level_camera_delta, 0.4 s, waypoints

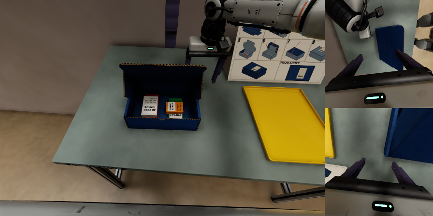R 150 421 452, 0 100 0, -100 0 3, 102. L 21 183 392, 0 100 9, -3 9 -100, 125. Base. Head 2 54. Camera 496, 0 81 59, 100 0 0

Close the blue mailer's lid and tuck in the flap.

R499499500500500500500 L500500502502500499500 B499500500 E500499
